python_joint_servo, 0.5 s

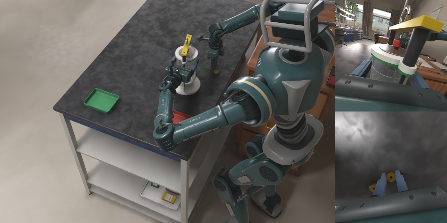R joints 86 33 -107 89 -94 71 32, 489 -155 14, 0 -1 -100, 42 -91 0, 24. L joints 55 53 -76 103 0 23 -115, 490 52 183, 32 -95 1, -95 -32 0, 89. Torso joints 396. Base. Camera -422 1081 1415, 47 -46 -76, -72 -69 -3
right.servo_j([1.494, 0.570, -1.873, 1.548, -1.632, 1.234, 0.563])
right.gripper.move(0.024)
left.servo_j([0.956, 0.917, -1.327, 1.800, 0.002, 0.408, -2.014])
left.gripper.move(0.089)
torso.move(0.396)
base.move(0.000, 0.000, 0.000)

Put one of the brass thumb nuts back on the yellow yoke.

right.gripper.move(0.014)
left.servo_j([0.884, 0.888, -1.302, 1.751, -0.006, 0.441, -2.066])
left.gripper.move(0.080)
